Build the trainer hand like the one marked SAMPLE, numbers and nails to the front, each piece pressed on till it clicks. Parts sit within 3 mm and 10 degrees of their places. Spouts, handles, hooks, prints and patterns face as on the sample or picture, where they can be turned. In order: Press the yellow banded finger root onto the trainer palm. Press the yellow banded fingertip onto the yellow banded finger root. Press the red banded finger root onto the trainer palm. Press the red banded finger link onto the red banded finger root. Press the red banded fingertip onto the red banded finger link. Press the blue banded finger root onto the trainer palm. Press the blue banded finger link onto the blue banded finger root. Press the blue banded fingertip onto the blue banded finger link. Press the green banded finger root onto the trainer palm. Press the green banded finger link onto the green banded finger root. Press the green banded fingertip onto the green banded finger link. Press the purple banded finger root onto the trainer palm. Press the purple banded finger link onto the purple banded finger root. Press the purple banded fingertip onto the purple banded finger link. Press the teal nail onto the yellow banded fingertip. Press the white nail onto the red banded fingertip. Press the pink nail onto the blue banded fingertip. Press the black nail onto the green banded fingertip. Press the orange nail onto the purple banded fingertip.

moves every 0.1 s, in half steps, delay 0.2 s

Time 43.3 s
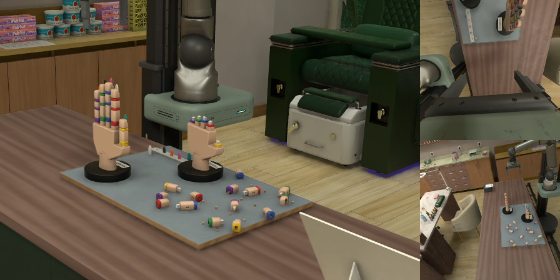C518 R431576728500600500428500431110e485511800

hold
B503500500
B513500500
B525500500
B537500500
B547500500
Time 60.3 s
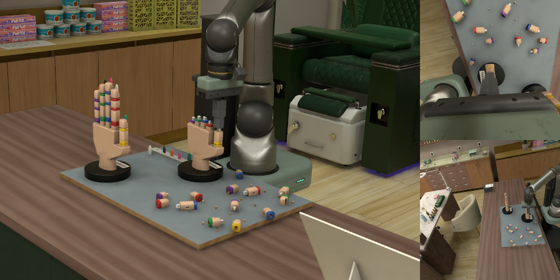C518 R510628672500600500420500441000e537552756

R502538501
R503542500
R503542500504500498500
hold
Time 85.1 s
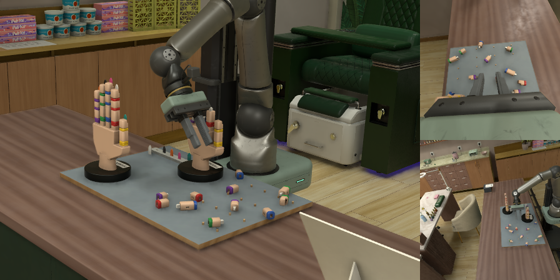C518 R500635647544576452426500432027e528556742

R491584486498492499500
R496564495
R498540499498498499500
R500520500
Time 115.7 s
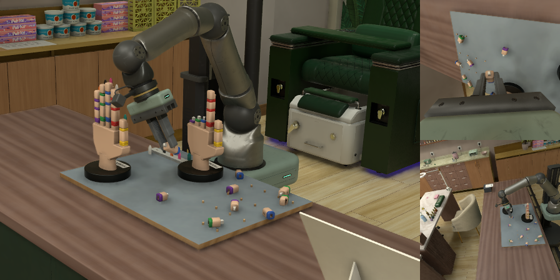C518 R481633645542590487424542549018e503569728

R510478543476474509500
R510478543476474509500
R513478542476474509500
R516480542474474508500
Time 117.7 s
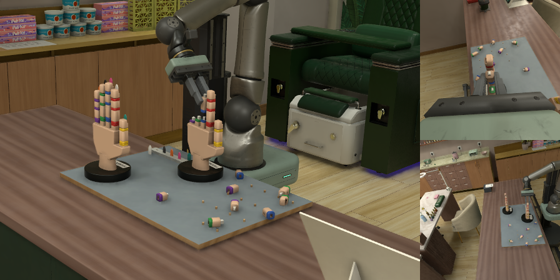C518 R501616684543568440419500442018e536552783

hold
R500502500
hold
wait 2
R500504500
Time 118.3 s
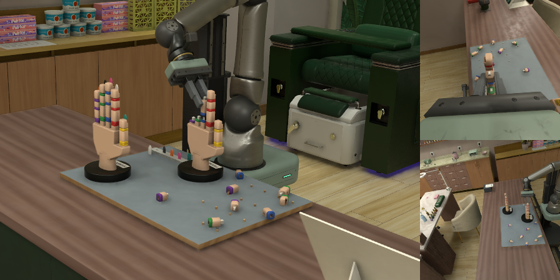C518 R501617684543567440419500441018e535552782

R500508500
R500512500
R500516500
R501520498
R502526497504500501500
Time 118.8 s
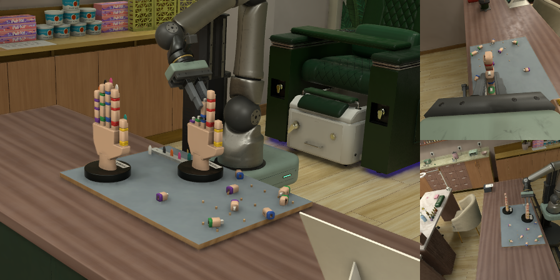C518 R501619684543567440419500441018e535552782

R502532497508498503500
R504534495
R502532497508500503500
hold
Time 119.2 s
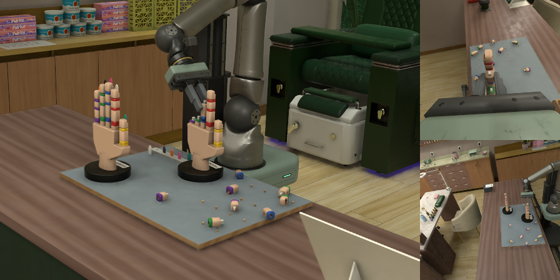C518 R501620684544567440419500441018e534552781

hold
R501510498503500502500
R501504498500500500510
R501504498500500500509
hold
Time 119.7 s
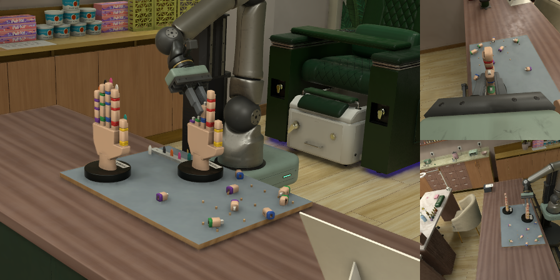C518 R501622684544567441420500440017e534552781

hold
R499498502
hold
hold
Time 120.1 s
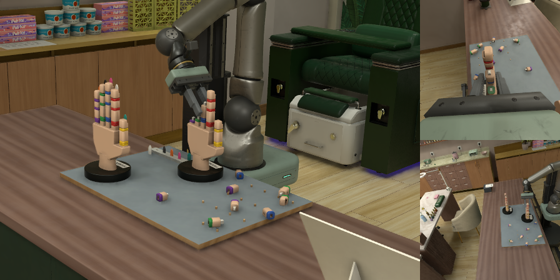C518 R501622683544567441420500440026e533552781

hold
R490482513
R481462526502500501500
R484438521506502502500
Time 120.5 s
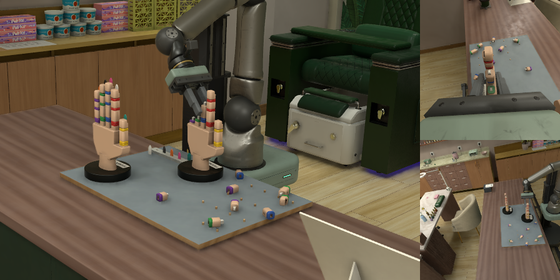C518 R501622684544568441420500440026e534552781

R496422502512506504500
R515422474514506508500
R530434447514508508500
R543464427517508508500
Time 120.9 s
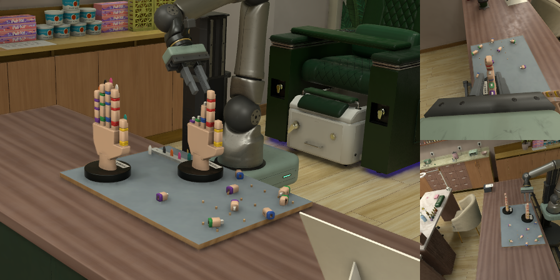C518 R499607686540572444418501443026e537553784

R551492416517508508500
R553514410514510508500
R552528414513510510500
R551542416514510508500
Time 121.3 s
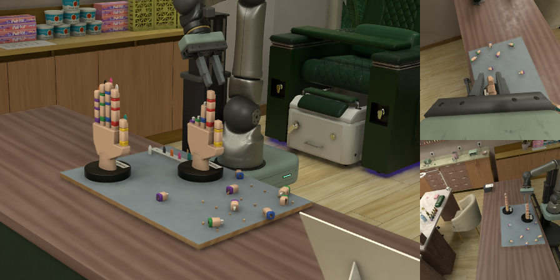C518 R509601669532581451414502448026e534552779

R552550419514510508500
R548554423513510510500
R547560425513508510500
R544566428511508508500e471520415
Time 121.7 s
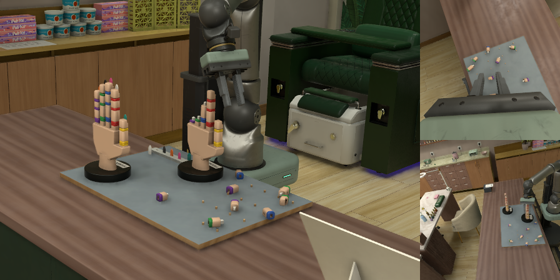C518 R520610651522588459411502455026e527553765

R542570431508506506500
R540572435505504504500
R540578437
R535584444
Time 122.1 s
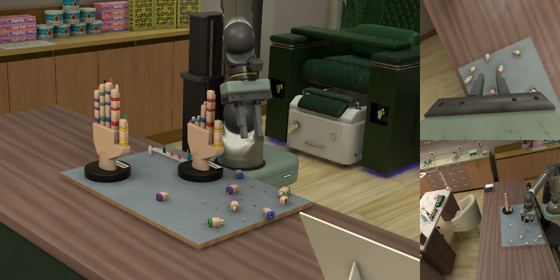C518 R530625635515593465408500460026e521557747

R530590450
R525592461
R515588474
R507568488
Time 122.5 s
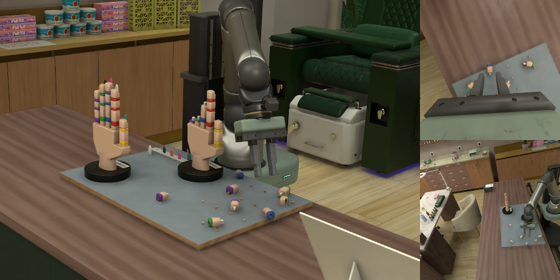C518 R538645623515593466408500460026e520564731

R504546495
R501522498
R500508500
hold
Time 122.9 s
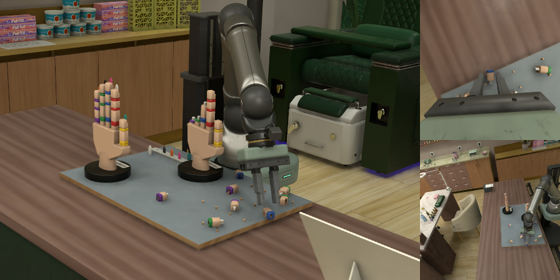C518 R539658620515593466408500460026e520569723

hold
hold
R499510502
R499522502
R500528500
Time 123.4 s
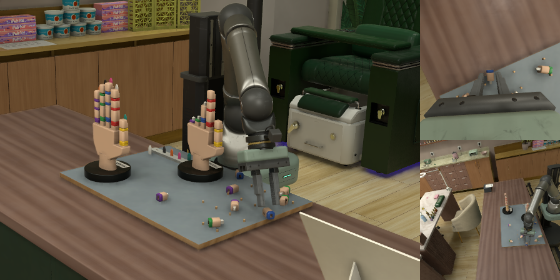C518 R539659620515593465408500460026e520569723

R500526500
R500514500
R500504500
hold
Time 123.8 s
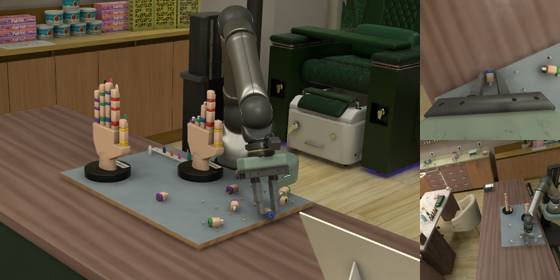C518 R539664620515593466408500460026e520570721

R500500500500500500473
hold
hold
hold
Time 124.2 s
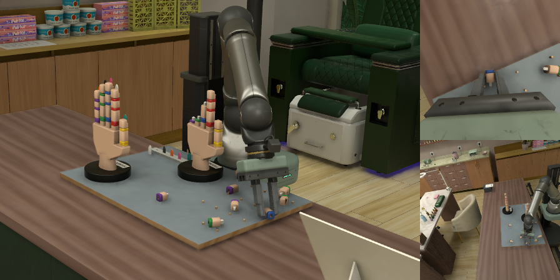C518 R539664620515593466408500460018e520570721

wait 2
R500484500500502497500
R497470500501504496500
R493462502503512490500
R489462504503520482500
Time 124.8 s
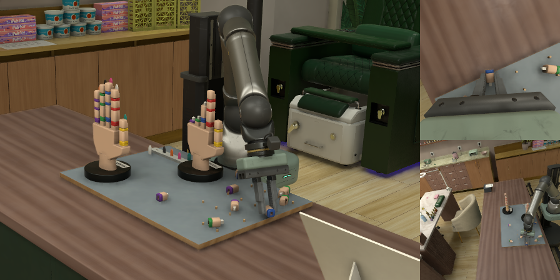C518 R539662620516592465408501461018e519570721

R484460508504524478500
R480464510505526476500
R473468512507526475500
R472468514507526475500
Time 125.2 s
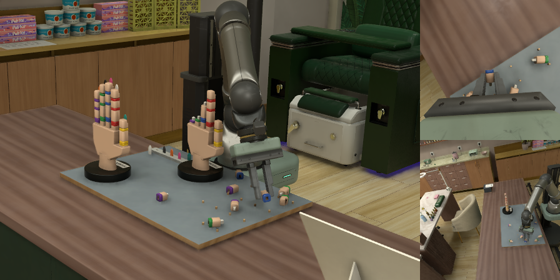C518 R536653621523591465404515476018e517567726

R471470515508526476500
R471472518510526477500
R468472519511526476500
R471472518509526474500
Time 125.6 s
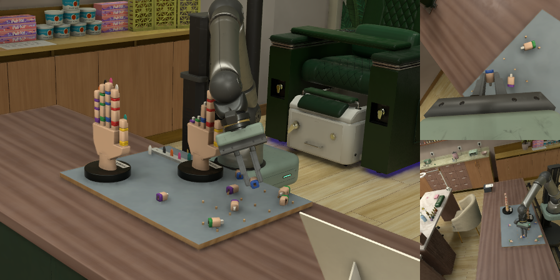C518 R530647625532588464406533497018e513565730

R471474518511526476500
R471474521511526478500
R469476521510526477500
R470476523511524476500
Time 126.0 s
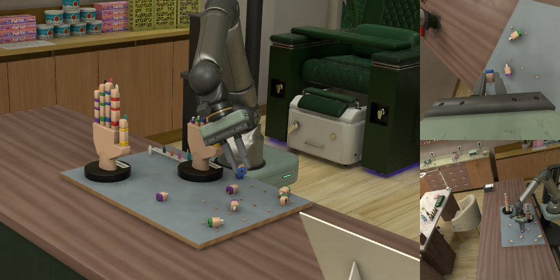C518 R523640629541584464415550520018e511563735

R469476524513524477500
R471476525513526477500
R471476525513526477500
R471476525513524477500e490494523
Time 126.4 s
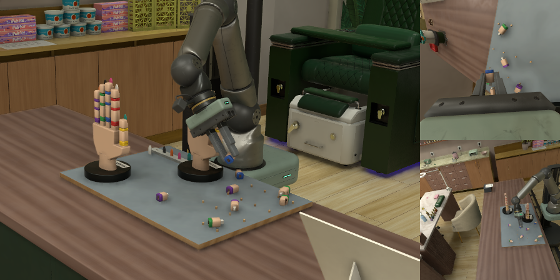C518 R516635634548579462431561540018e509562740

R472478527514524478500e492494524
R474478528514526478500
R474478528514526478500
R473478529513526477500
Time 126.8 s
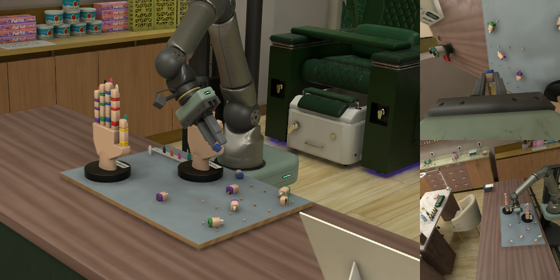C518 R510630640554574459453566558018e508560745

R475478529513524477500
R476478532513524480500
R476480532514526478500
R477478533513526477500
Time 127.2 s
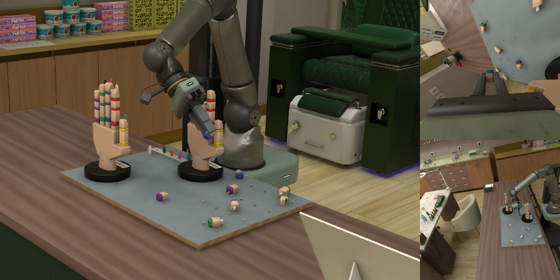C518 R504624647558568455477566572018e509558750

R479478531513526477500
R479480534513524477500
R479480534513524477500
R481480536513526477500
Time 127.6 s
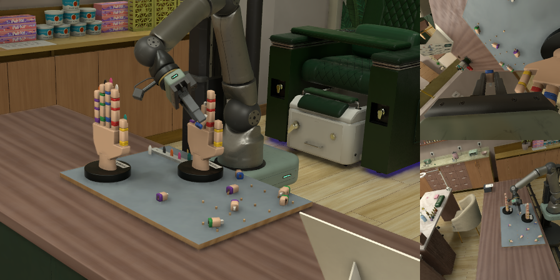C518 R499620654560563450504560580018e511556756

R485480536513526477500
R485480536511524476500
R488482539511524476500
R490482540511524476500
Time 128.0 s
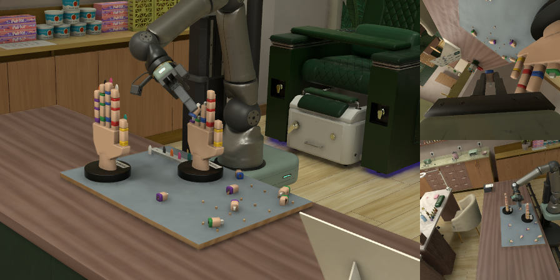C518 R495615662560557443531549582018e515554761

R493482540511522476500
R495482539511522476500
R501484541509524474500
R505486539509524474500
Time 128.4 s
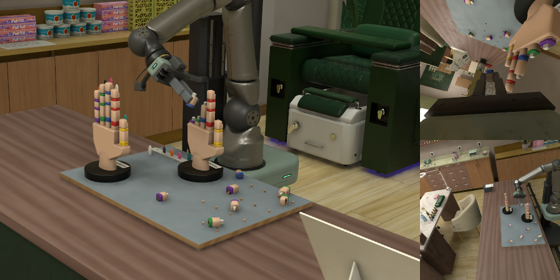C518 R493611671559550437553534577018e520553767

R514488538511522473500
R522490534511520473500
R529496525508520473500
R531502516508518476500
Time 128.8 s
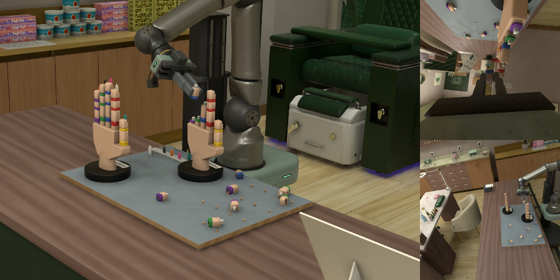C518 R495608680557543430572516568018e528552773

R524506508505512484500
R513510502503504492500
R504510501502500497500
R500508500
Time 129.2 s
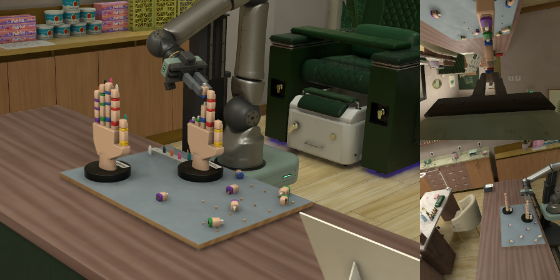C518 R501608683555538425581501559018e535552778

hold
R500502500
hold
hold
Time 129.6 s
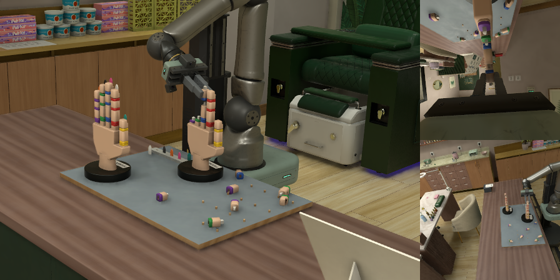C518 R501610683555538426580500559018e535552778

R501502498500502500500
R502506497
R502510497
R500514497
R500516500
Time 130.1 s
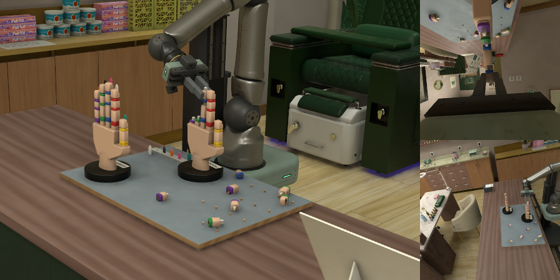C518 R502611683554538425581500559018e535552778

R500520500502500501500
R501522498505500504500
R501522498506500505500
hold
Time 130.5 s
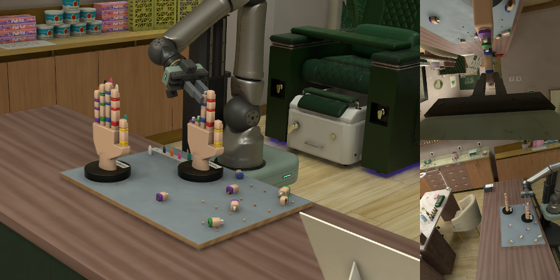C518 R502613683554538425581500559018e534552777

hold
R501512498503500502500
R501504498502500501510
R500502500502502501509
hold
R500500500
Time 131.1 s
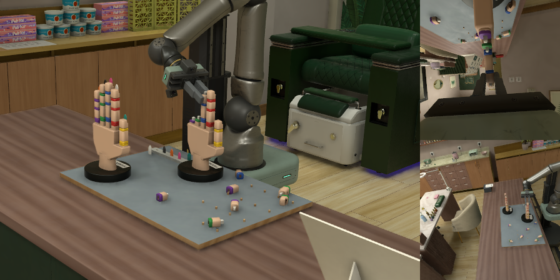C518 R502614683554538425581501559026e534552778

hold
hold
R490492517
R479484534502500501500e514500501
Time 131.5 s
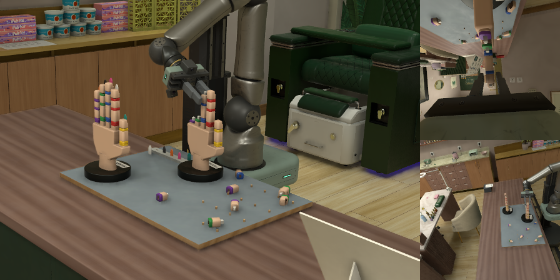C518 R502614683553539425581501558027e534552778

R492494544508502503500
R512514544518506506500
R532536537526510509500
R545552527529512512500
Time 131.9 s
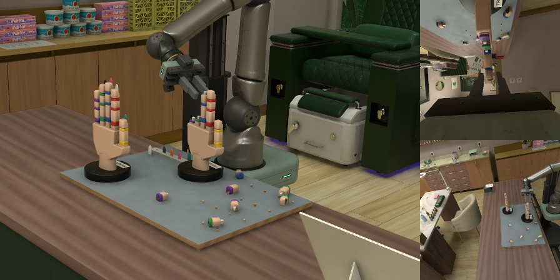C518 R499612689552541425582500557027e538552779

R551562519529512512500
R549564512529514512500
R548566503529514512500e549516515
R547568498529514512500e542514507
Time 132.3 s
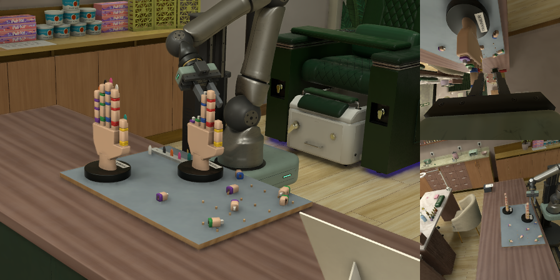C518 R508623696542560432587496550027e552555786

R540568490529516512500
R536566482528516513500
R531564473526516515500
R524564465526516515500
